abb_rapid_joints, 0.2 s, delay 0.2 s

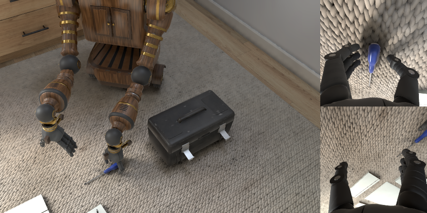R joints 42 -11 59 -9 -101 -84, 669 -127 177, 0 0 -100, 0 100 0, 126, tips 0 -75 145, 23 74 147, 0 74 147, -23 74 147. L joints 33 -10 50 -5 -84 -126, 620 116 32, -1 -6 -100, 67 74 -5, 66, tips 0 43 145, 23 -41 147, 0 -41 146, -23 -41 147. Torso joints 90. Camera 1435 484 1416, -66 -12 -74, -20 98 1
T_ROB_R: MoveAbsJ [42.4,-11.3,58.7,-8.6,-101.4,-84.1], vmax, fine, tool0;
T_ROB_R: g_MoveTo 126.1;
T_ROB_R: Set_thumb [0.0,-75.3,145.1];
T_ROB_R: Set_index [23.0,73.6,146.7];
T_ROB_R: Set_middle [0.0,73.6,146.7];
T_ROB_R: Set_ring [-23.0,73.6,146.7];
T_ROB_L: MoveAbsJ [33.2,-10.1,49.9,-5.0,-83.8,-125.6], vmax, fine, tool0;
T_ROB_L: g_MoveTo 65.9;
T_ROB_L: Set_thumb [0.0,42.8,144.9];
T_ROB_L: Set_index [23.0,-41.0,146.7];
T_ROB_L: Set_middle [0.0,-40.9,146.4];
T_ROB_L: Set_ring [-23.0,-40.7,147.0];
Set_torso [89.9];

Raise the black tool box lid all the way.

T_ROB_R: MoveAbsJ [42.4,-11.2,58.7,-8.6,-101.4,-84.1], vmax, fine, tool0;
T_ROB_L: MoveAbsJ [33.7,-10.2,49.1,-5.0,-83.4,-125.5], vmax, fine, tool0;
T_ROB_L: g_MoveTo 65.7;
T_ROB_L: Set_thumb [0.0,42.7,145.2];
T_ROB_L: Set_index [23.0,-41.4,146.8];
T_ROB_L: Set_middle [0.0,-40.7,147.2];
T_ROB_L: Set_ring [-23.0,-41.1,147.0];
